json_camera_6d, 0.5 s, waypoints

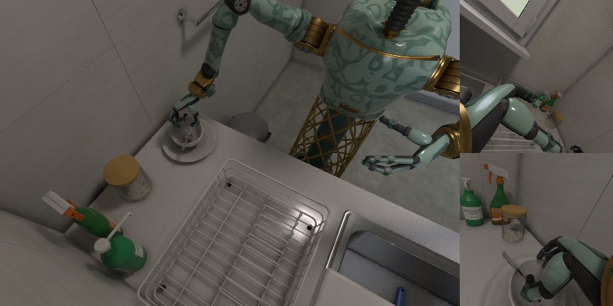R -147 -85 808, 6 90 44, -100 7 -2, 21, tips 14 16 91, 14 62 92, 5 37 59. L 287 -26 471, -86 -36 37, 48 -82 32, 81, tips 13 10 103, 18 -89 104, 3 -89 105. Camera 751, -2 -52 -86
{"right": {"position": [-0.147, -0.085, 0.808], "rotation": [0.046, 0.437, -0.898, -0.997, 0.071, -0.017], "gripper": 0.021, "thumb": [0.014, 0.016, 0.091], "index": [0.014, 0.062, 0.092], "middle": [0.005, 0.037, 0.059]}, "left": {"position": [0.287, -0.026, 0.471], "rotation": [-0.189, -0.450, -0.873, 0.478, -0.819, 0.318], "gripper": 0.081, "thumb": [0.013, 0.010, 0.103], "index": [0.018, -0.089, 0.104], "middle": [0.003, -0.089, 0.105]}}

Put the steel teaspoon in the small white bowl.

{"right": {"position": [-0.120, -0.124, 0.773], "rotation": [0.039, 0.357, -0.933, -0.997, 0.070, -0.014], "gripper": 0.029, "thumb": [0.012, 0.011, 0.091], "index": [0.013, 0.068, 0.091], "middle": [0.005, 0.036, 0.062]}, "left": {"position": [0.288, -0.026, 0.470], "rotation": [-0.188, -0.450, -0.873, 0.477, -0.819, 0.319], "gripper": 0.081, "thumb": [0.013, 0.010, 0.103], "index": [0.018, -0.089, 0.104], "middle": [0.003, -0.089, 0.105]}}
